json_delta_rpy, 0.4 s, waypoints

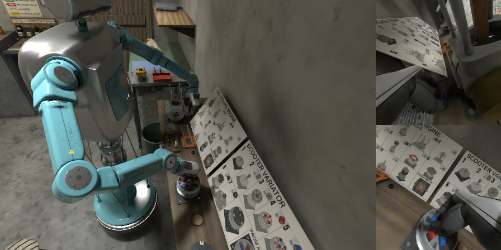R 458 -234 99, -4 16 -99, 98 21 0, 2, tips 15 35 124, 16 59 125, 7 45 62. L 449 312 30, -15 -9 -98, -54 84 1, 16, tips 15 -25 125, 15 -69 125, 7 -43 74. Base. Camera 445 -732 836, -1 75 -66, 100 6 6

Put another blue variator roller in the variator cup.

{"right": {"position": {"x": 0.1, "y": -0.1, "z": -1.7}, "rotation": {"roll": 0.0, "pitch": 0.0, "yaw": -0.1}, "grip": 0.00, "thumb": {"thumb_x": 0.9, "thumb_y": 9.1, "thumb_z": -2.9}, "index": {"index_x": 1.6, "index_y": -10.1, "index_z": -3.4}, "middle": {"middle_x": -0.1, "middle_y": -0.5, "middle_z": 0.6}}, "left": {"position": {"x": -1.2, "y": -1.2, "z": -14.5}, "rotation": {"roll": -0.1, "pitch": -0.2, "yaw": 0.0}, "thumb": {"thumb_x": -0.2, "thumb_y": 0.2, "thumb_z": 0.0}, "index": {"index_x": -0.1, "index_y": 0.3, "index_z": -0.1}}, "base": {"forward": 0.0, "left": -0.2, "turn_left": 0.0}}
